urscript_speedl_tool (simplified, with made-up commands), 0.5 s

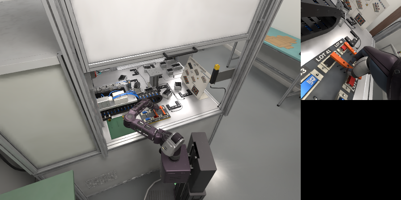R 41 1189 1087, 0 100 0, 90 0 44, 3, tips 14 27 104, 13 48 106, 5 38 52, -8 36 47, -18 35 43. Base. Camera 1252, 0 69 72, 100 0 0

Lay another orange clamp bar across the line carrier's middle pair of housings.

speedl(in_tool([0.000, 0.000, 0.020, 0.00, 0.00, 0.00]), a=5)
rq_move(255)
set_thumb([0.000, 0.000, 0.000])
set_index([0.000, 0.000, 0.000])
set_middle([0.000, 0.000, 0.000])
set_ring([0.000, 0.000, 0.000])
set_little([0.000, 0.000, 0.000])
set_base([0.000, 0.000, 0.000])
